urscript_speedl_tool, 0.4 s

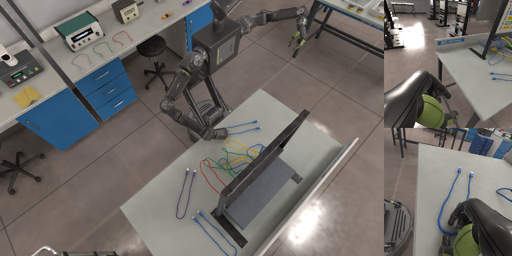R 116 1319 705, -7 94 34, 98 1 20, 9, tips 18 30 106, 18 64 108, 6 43 74, -10 40 66, -22 39 60. L 625 1038 1206, -54 77 -34, -54 -1 84, 14, tips 15 -26 124, 15 -67 126, 7 -44 74, -10 -40 66, -21 -39 60. Base. Camera 1322, -5 87 49, 100 6 0

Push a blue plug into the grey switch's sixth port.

speedl(in_tool([0.039, 0.017, -0.073, -0.04, 0.06, 0.11]), a=5) # right
rq_move(231) # right
set_thumb([0.000, 0.000, 0.000]) # right
set_index([0.000, 0.000, 0.000]) # right
set_middle([0.000, 0.000, 0.000]) # right
set_ring([0.000, 0.000, 0.000]) # right
set_little([0.000, 0.000, 0.000]) # right
speedl(in_tool([0.000, 0.000, 0.000, 0.00, 0.00, 0.00]), a=5) # left
rq_move(217) # left
set_thumb([0.000, 0.000, 0.000]) # left
set_index([0.000, 0.000, 0.000]) # left
set_middle([0.000, 0.000, 0.000]) # left
set_ring([0.000, 0.000, 0.000]) # left
set_little([0.000, 0.000, 0.000]) # left
set_base([0.000, 0.000, 0.000])
